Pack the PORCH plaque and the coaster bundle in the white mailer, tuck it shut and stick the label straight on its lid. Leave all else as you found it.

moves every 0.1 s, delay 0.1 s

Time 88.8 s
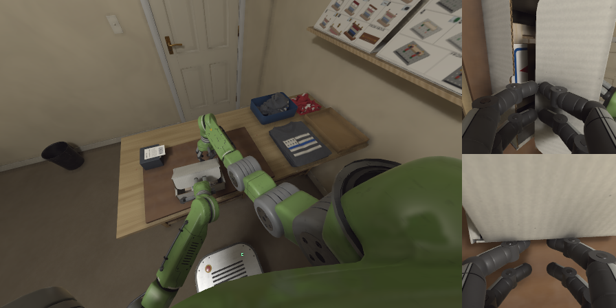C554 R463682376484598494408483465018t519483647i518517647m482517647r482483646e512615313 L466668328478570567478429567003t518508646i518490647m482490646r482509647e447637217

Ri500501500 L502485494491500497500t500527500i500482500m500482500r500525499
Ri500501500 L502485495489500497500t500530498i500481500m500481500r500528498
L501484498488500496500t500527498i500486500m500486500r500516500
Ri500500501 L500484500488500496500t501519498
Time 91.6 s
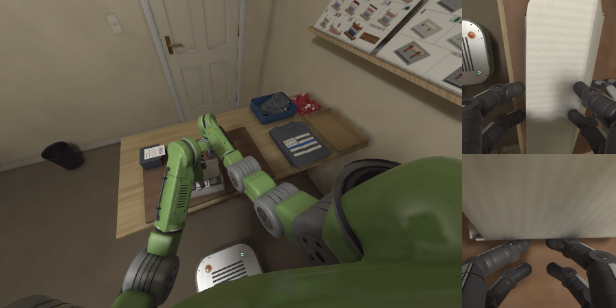C554 R463682376484598494408483466016t519484647i518516646m482517647r482483646e512615313 L464649326494598521471478593049t519542647i518478644m482478644r482540647e455619244

L501498495501500501500t500501500i500482503m500482503r500504500
Ri500500501 L501499499t500515503i500472507m500471507
Ri500501501 Lm500468509
Lm500487502
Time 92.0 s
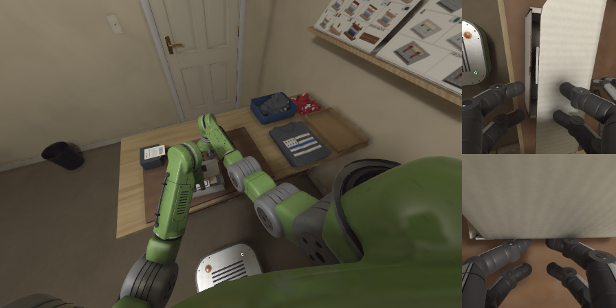C554 R463682376484598494408483465016t519484647i518516646m482517647r482483646e512616313 L465648324493597523472476593047t518534646i518471646m482470646r482530646e455620241

hold
L500500498
Ri500501500
L501500498
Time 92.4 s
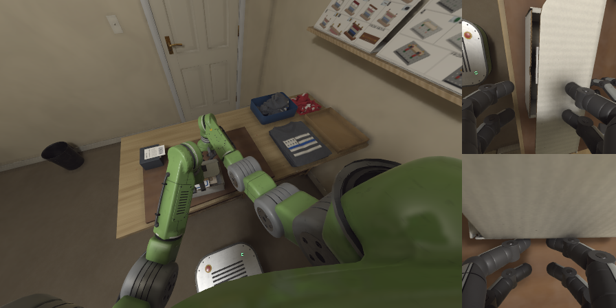C554 R463682376484598494408483465016t519484647i518516646m482517647r482483646e512616313 L465648324493597523472476593058t518537647i518464646m482463647r482537646e455620241

hold
L500500499
hold
Lt500494500i500505500m500506500r500495500
Ri500501501 L501499499501501500500t500489500i500511500m500511500r500489500
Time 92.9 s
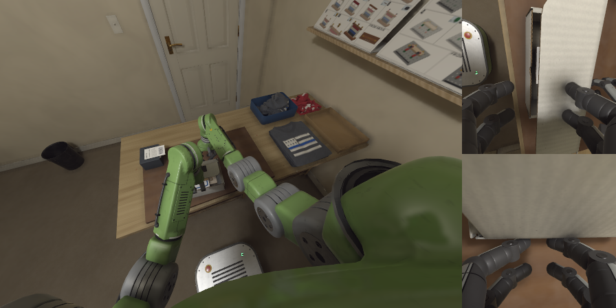C554 R463682376484598494408483465017t519484647i518516646m482517647r482483646e512616313 L465649324493597523472476593058t518537647i518464646m482463647r482537646e455620241

Lt500488500i500512500m500512500r500488500
Lt500488500i500512500m500513500r500488500
Ri500501500 L501500499501500500500t500496499i500505499m500506498r500495499
Lt500485495i500521493m500522492r500478493
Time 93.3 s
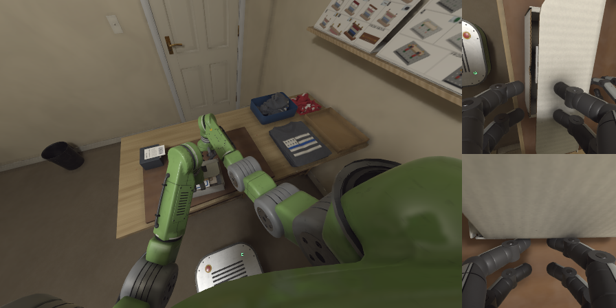C554 R463682376484598494408483465017t519484647i518517647m482517647r482483646e512616313 L465649324493597524472475593033t518524647i518475646m482475647r482526647e455620241

L501499500502500501500t500473487i500537481m500538480r500462481
L502499500t500468482i500543473m500543473r500457473
L502499500502500501500t500480490i500526485m500527485r500473484
Lt500513506i500483509m500484508r500514507
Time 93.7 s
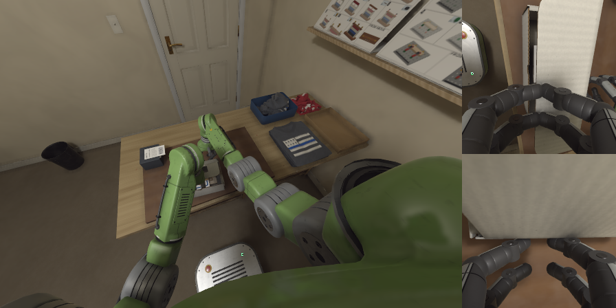C554 R463682376484598494408483465018t519484647i518517647m482517647r482483646e512616313 L465649324492596526473473592000t518507640i518498638m482496639r482506640e455621240

L501499499502501500500i500482509r500515507
L502499500502501500500m500484505
L502499500502500500500m500491502
Lm500497500
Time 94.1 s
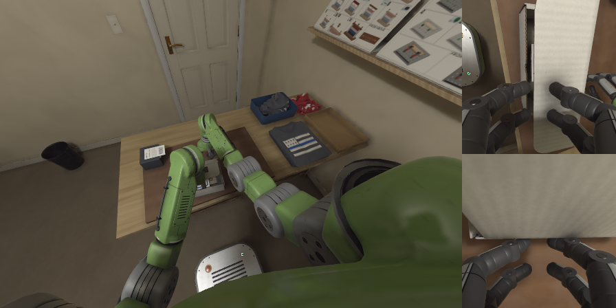C554 R463682376484598494408483465018t519484647i518517647m482517647r482483646e512616313 L466648325492595529473470592022t518519646i518482647m482481646r482519646e455622239

L500499499501500501500i500499500r500501500
L500499499r500499500
Ri500500499 Lm500501500r500499500
Lt500499500i500501500
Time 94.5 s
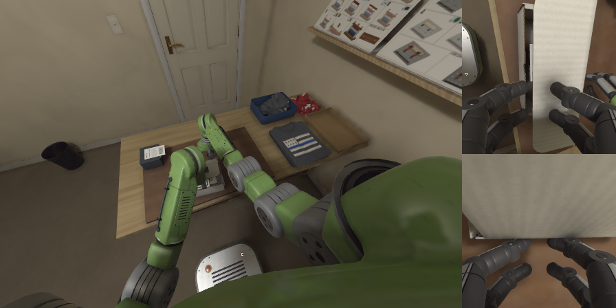C554 R463682376484598494408483465017t519484647i518517646m482517647r482483646e512616313 L466648325491595530474469591024t518520646i518480647m482480646r482520647e455622239

hold
L500501500501500500500e499498497
Re499496501 L500504502503500500500e499502496
Ri500501501 L500508501507500502500
Ri500500501 L500511498511500503500
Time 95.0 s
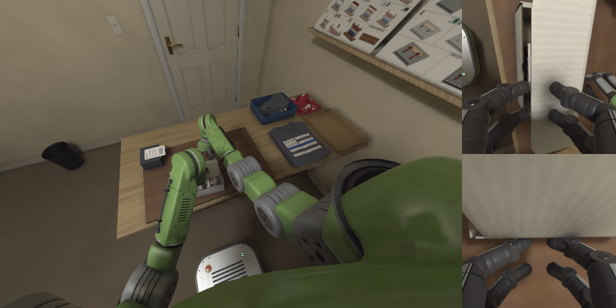C554 R463683376484598494408483465017t519484647i518517646m482517647r482483646e512615313 L466650326491594533474466590022t518519646i518481647m482481646r482519647e455623238

L500513496515500504500
L501514495517500505500
L501514495518500505500
L501514496519500505500
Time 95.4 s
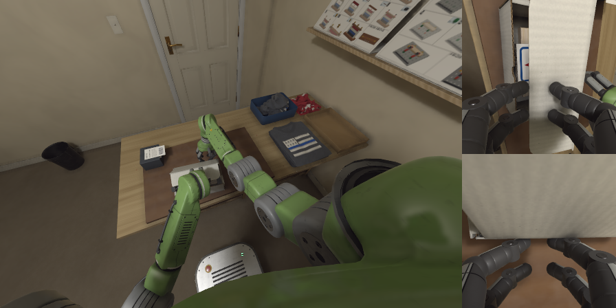C554 R463682376484598494408483465018t519484647i518517647m482517647r482483646e512615313 L466655326484584552477445580022t518519646i518481647m482481646r482519646e452630227

L501515497519500505500
L501515498518500505500
L501514499517500505500
L500514499515500504500
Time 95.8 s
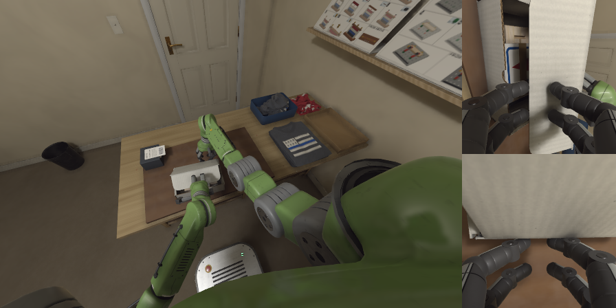C554 R463683376484598494408483465017t519484647i518517647m482517647r482483646e512615314 L466661325479565573482424563022t518519646i518481647m482481646r482519646e445636214

L500514501512500503500
L500513502507500502500
L499511503
L499509504499500500500
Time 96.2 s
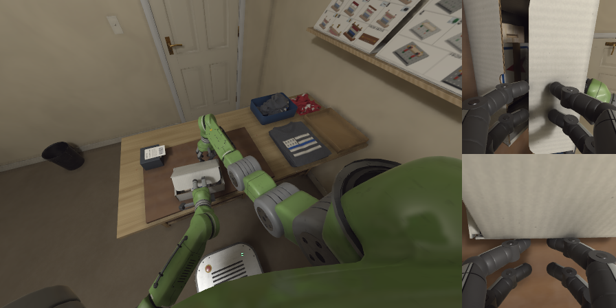C554 R463683376484598494408483465017t519484647i518517647m482517647r482483646e512615314 L466665326477553581485415551022t518519646i518481647m482481646r482519646e441637209

L499509504497500500500r500500501
L499509503496500499500
L500510501496500499500
Ri500500499 L500512499495500499500t500501501
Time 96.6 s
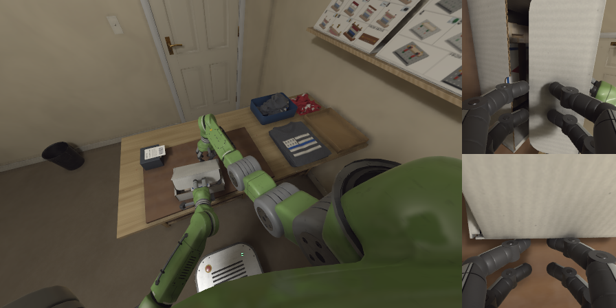C554 R463683376484598494408483465017t519484647i518517647m482517647r482483646e512615314 L465669327477556579484417554022t518518646i518481647m482481646r482518647e442638210

L501514497495500499500
L501513496496500499500r500502500
L501512496t500502501r500501500
L501512496t500503501
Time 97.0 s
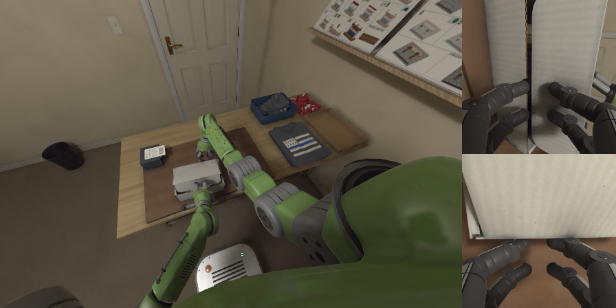C554 R463683376484598494408483465017t519484647i518517646m482517647r482483646e512615314 L466674326478561576483420558021t518518646i518481647m482481646r482518647e443638210

L501512496499500500500
Ri500500501 L501511497
L501508498
L501504499
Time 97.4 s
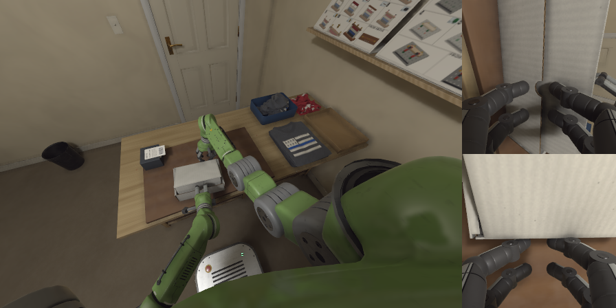C554 R463683376484598494408483465017t519484647i518517646m482517647r482483646e512615314 L466679324478561576483421559022t518518646i518481647m482481646r482519647e442639209

Lt501503501
hold
hold
Rt500494500i500506500m500506500r500495500 L501496497498500500500t500503501
Rt500489500i500513500m500511500r500489500 L501491493495500499500
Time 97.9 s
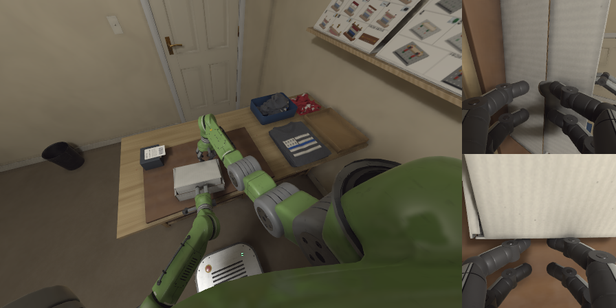C554 R463683376484598494408483465018t519483647i518517647m482517647r482483646e512615314 L466680323478562576483421559022t519518646i518481647m482481646r482519647e442639209

Rt500490500i500515499 L501481492490500497500
Rt500494500i500513499m500507500 L499471494484499496500t500499500
L498466502479499495500
L496466510476500494500t500498500
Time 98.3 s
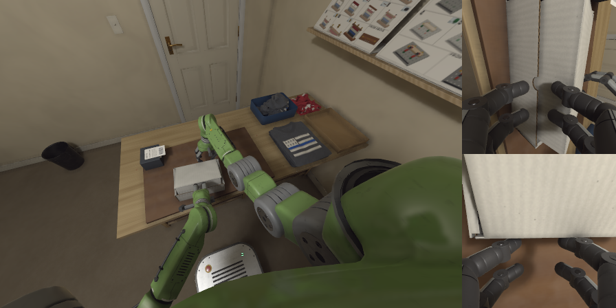C554 R463683376484598494408483465041t519473647i518530646m482527647r482473646e513615313 L467673321480572566480431569024t519521647i518481647m482481646r482519647e444637211

L493470520475500493500
Ri500501501 L490477528475500493500
Ri500500501 L488487532476500493500
Ri500499501 L488497531477500493500
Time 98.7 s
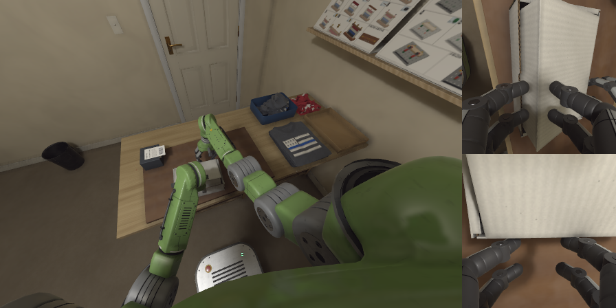C554 R463683376484598494408483465044t519472647i518533646m482528647r482472646e512615313 L463662328489592537474461589022t519519647i518481647m482481646r482519647e453631234

Ri500498500 L491508525481500495500
Ri500497500 L494517517486500496500
Ri500497500 L498521504491500498500
Ri500497500 L501520495496500499500
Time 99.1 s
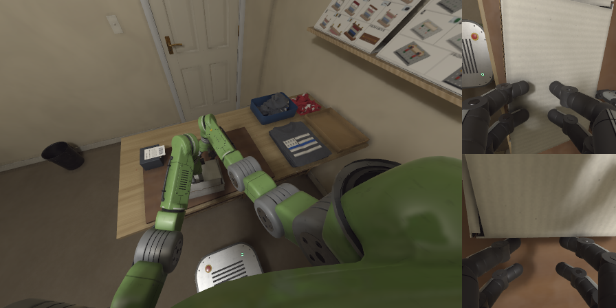C554 R463683376484598494408483465043t519472647i518531647m482528647r482472646e513615312 L459666338498600507472493596022t519519647i518481647m482481646r482519647e455622257

L502520493t500500499
R501496499 L501519494
R502485504500503500500i500499500 L501517496
R507473509501505500500 L500515497i500498500m500500501
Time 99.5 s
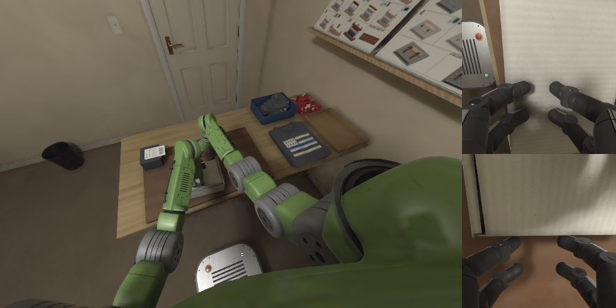C554 R463681376484598494408483466040t519472647i518529647m482528647r482472646e512615313 L460675336498600505472495596021t519519646i518482646m482481646r482519647e454624258

R525474512505504500500 L500511498
R545483512509501499500 L500508498
R557491509512498497500e528524481 L501504499m500499501e500501500
R562497505513495496500 L500501499i500499501e500498501
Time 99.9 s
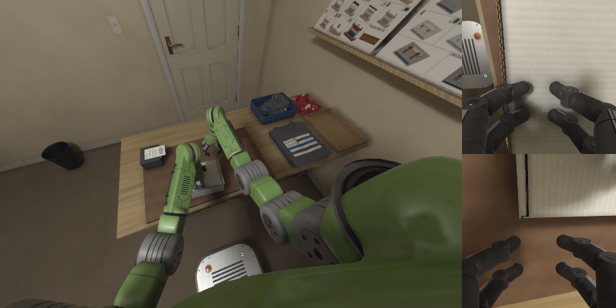C554 R476672382484599504406486468040t519472647i518528647m482528647r482472646e518617311 L460678336499600505472495596022t519519646i518481646m482482646r482519647e454626257

R561503500512494495500 L496485498
R558505496512494493500 L489468498
R546505493509496493500 L470467494502500501500m500499500
R531502493506497495500 L452477489503500501500i500501500
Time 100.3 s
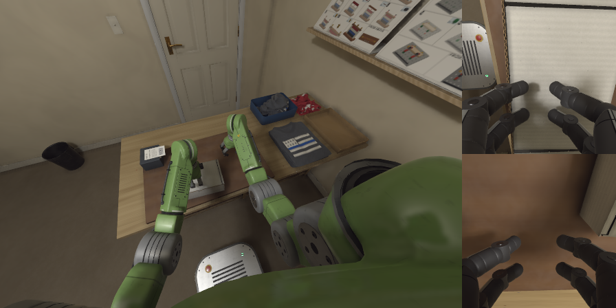C554 R501674382490597521409500459040t519472647i518528647m482528647r482472646e530628299 L456670335498600506472494596023t519519646i518480647m482481647r482519647e453624256

R515500495503498497500 L442485487503500501500
R504500498 L441487488503500501500
L443488489503500501500
L447489490503500502500
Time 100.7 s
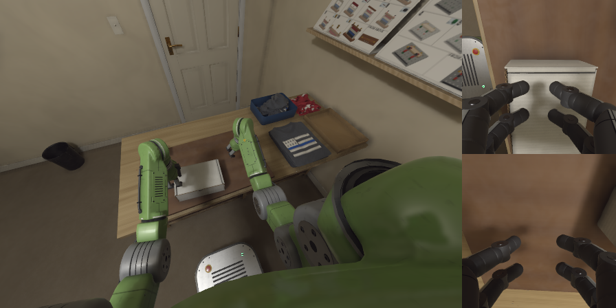C554 R508674382493597525410504457040t519472647i518528647m482528647r482472646e534630295 L433664331498599511472489595022t519519646i518481647m482481647r482519647e448623252

L460491492
L475493494501500501500
L488496496
hold
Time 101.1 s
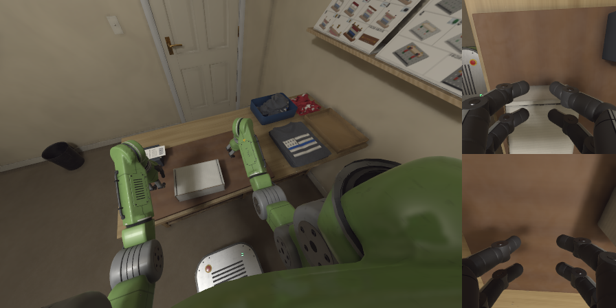C554 R508674382493597524410504457040t519472647i518528647m482528647r482472646e534630294 L417661328497599514473486595022t519519646i518481647m482481647r482519647e443622249

hold
hold
hold
B501501499
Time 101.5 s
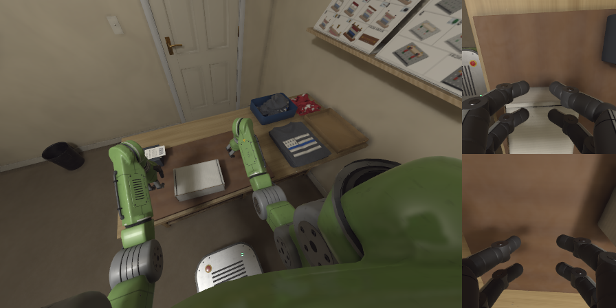C554 R508674382493597524410504457040t519472647i518528647m482528647r482472646e534630294 L417661327496599513473486595022t519519646i518481647m482481647r482519647e443621249

B506507496
B515519490
B525531484
B530537481
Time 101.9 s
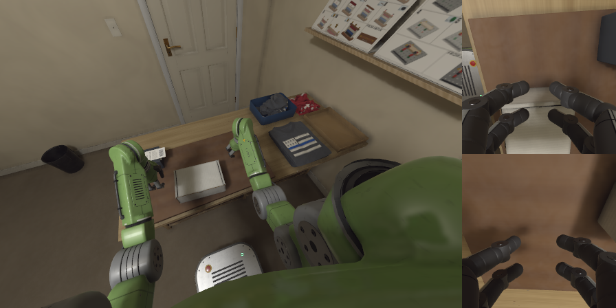C554 R506674383492597525410504457040t519472647i518528647m482528647r482472646e531630295 L416660328496599514473486595022t519519646i518481647m482481647r482519647e440622250

B529535482
B523528486
B513515492
hold
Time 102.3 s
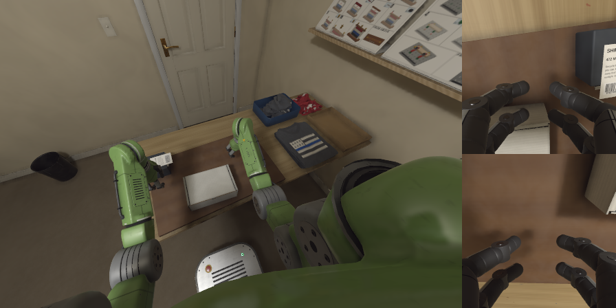C554 R510675381494597524410505457040t519472647i518528647m482528647r482472646e539630293 L419662327497599513472487595022t519519646i518481647m482481647r482519647e448621248

hold
hold
hold
hold
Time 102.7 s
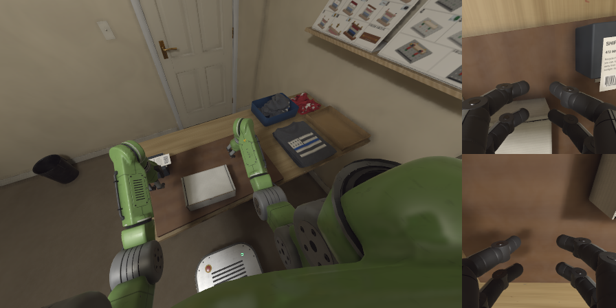C554 R507674382492597525410504457040t519472647i518528647m482528647r482472646e531631295 L416660328496599514473486595022t519519646i518481647m482481647r482519647e441622250

hold
hold
hold
hold
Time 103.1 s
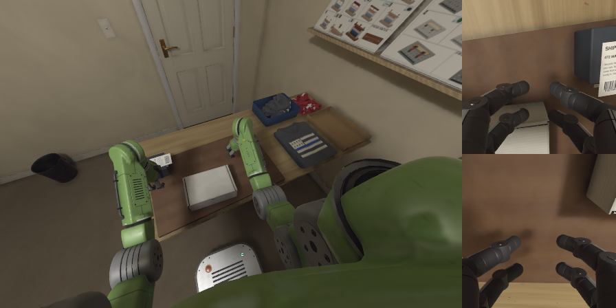C554 R508674382493597524410504457040t519472647i518528647m482528647r482472646e535630294 L418661327497599513473486595022t519519646i518481647m482481647r482519647e444621249

R500499498501499500500
R484499499504493498500
R467498498507486496500
R452497496511479494500
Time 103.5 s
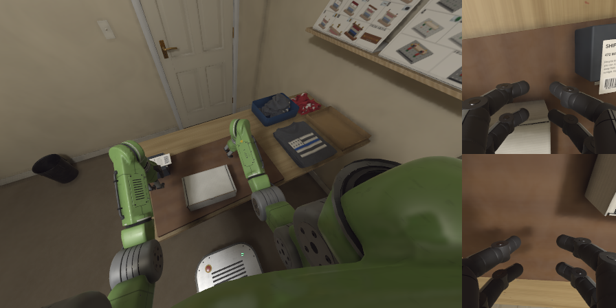C554 R502674382493596528413508451040t519472647i518528647m482528647r482472646e532631294 L417660328496599513473486595022t519519646i518481647m482481647r482519647e442621249

R442496495514474493500
R439495494515472492500
R438495493516472492500
R439496492516472493500
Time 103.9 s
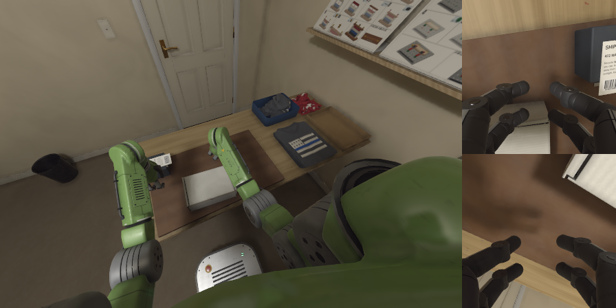C554 R479672380490590543439529426040t519472647i518528647m482528647r482472646e526632290 L417661327496599513473486595022t519519646i518481647m482481647r482519647e443621249

R439497492516472493500
R439497491517471493500
R439498489518471493500
R441500486519470492500
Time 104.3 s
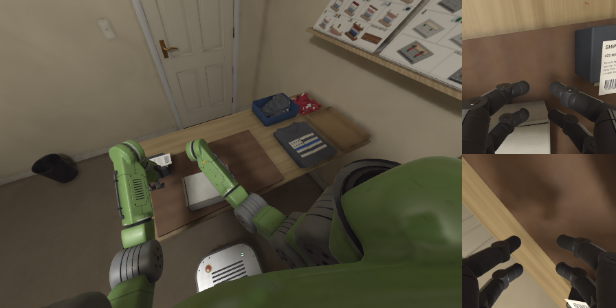C554 R455671377480581556472550418040t519472647i518528647m482528647r482472646e519633286 L417661328496599513473486595022t519519646i518481647m482481647r482519647e443621249

R444504481521469492500
R453511473522469492500
R464518468522470492500
R480518471518476494500
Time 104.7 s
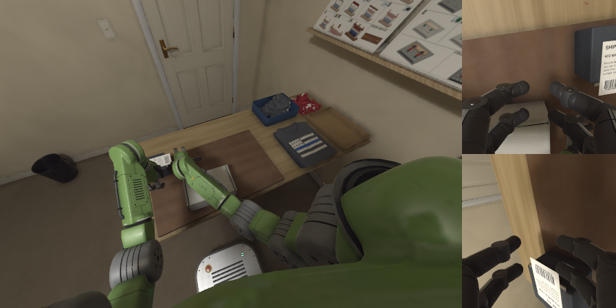C554 R429674367460564566519576438040t519472647i518528647m482528647r482472646e516635281 L417661327496599513473486595022t519519646i518481647m482481647r482519647e444621249

R492515478512484496500
R499509488506492498500
R501503495502497500500
hold
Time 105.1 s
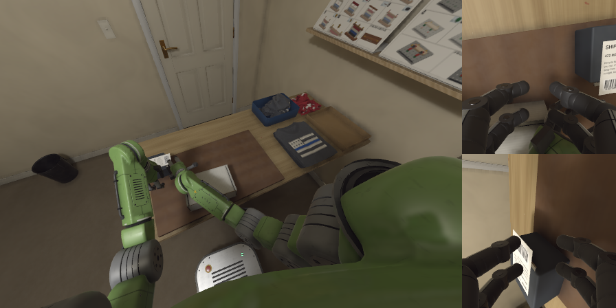C554 R424679360450556566534583455040t519472647i518528647m482528647r482472646e520639276 L417661328496599513473486595022t519519646i518481647m482481647r482519647e443621250

hold
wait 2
R501498500
hold
hold
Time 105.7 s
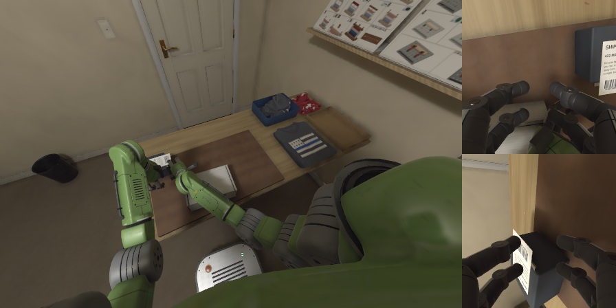C554 R425679360449556566534583455040t519472647i518528647m482528647r482472646e520639276 L417661328496599513473486595022t519519646i518481647m482481647r482519647e443621249

hold
R493503510t500505500i500495500m500495500r500505500
R486507519
R485506521t500505500i500495500m500495500r500505500
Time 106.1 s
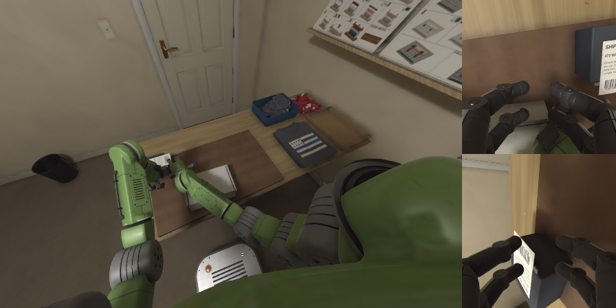C554 R422680363449556566534583456035t519475647i518526647m482526647r482474646e518638277 L417661328496599513473486595022t519519646i518481647m482481647r482519647e443621250

R488504517t500505500i500495500m500495500r500505500
R492501511t500505500i500495500m500495500r500505500
R496500506t500505500i500495500m500495500r500505500
Rt500505500i500495500m500495500r500505500
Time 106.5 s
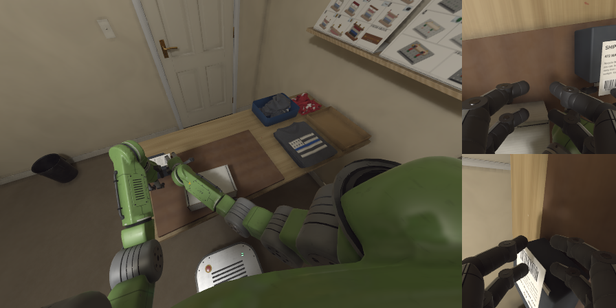C554 R417682369449556566534583455023t519481647i518520647m482520647r482480646e512635283 L417661327496599513473486595022t519519646i518481647m482481647r482519647e444621249

R501499500t500505500i500495500m500495500r500505500
Rt500505500i500495500m500495500r500505500
Rt500505500i500495500m500495500r500505500
Rt500505500i500495500m500495500r500505500
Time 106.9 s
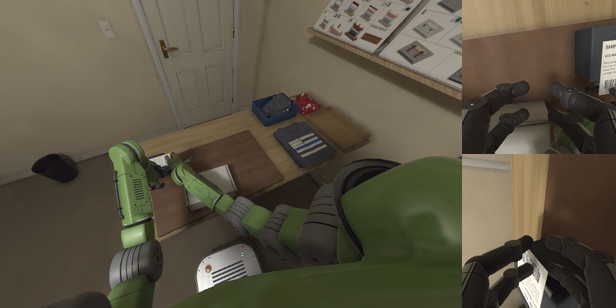C554 R417682370449556566534583455013t519486647i518515647m482515647r482485647e510634284 L417661328496599513473486595022t519519646i518481647m482481647r482519647e443621249

Rt500505500i500495500m500495500r500505500
Rt500505500i500495500m500494500r500505500
Rt500505500i500495500m500494500r500505500
Ri500495500m500495500r500505500
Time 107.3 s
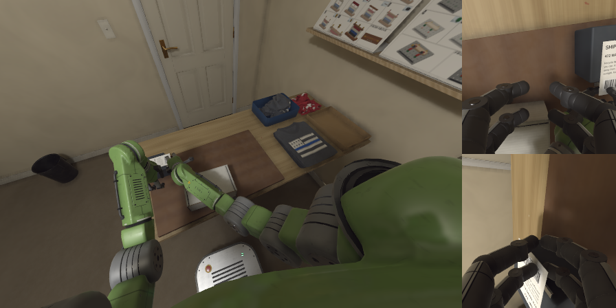C554 R417682370449556566534583455000t519493647i518509647m482509647r482491647e511634284 L417661328496599513473486595022t519519646i518481647m482481647r482519647e443621249

Rt500507496i500488494m500488494r500512494
Rt500511493i500482490m500482490r500518490
Rt500504497i500493496m500494496r500508496
R502499499501499499500t500501499i500498499m500498499r500505498
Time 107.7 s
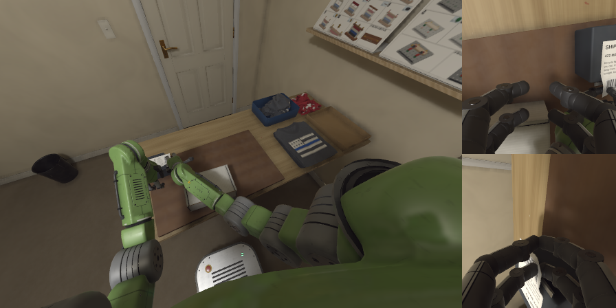C554 R417682370449556566534583455000t519495646i518506646m482505646r482492646e510634284 L417661328496599513473486595022t519519646i518481647m482481647r482519647e443621249

R505495500504498496500m500498499
R508489501507497493500
R510482502510496492500
R509476503511496492500r500504498
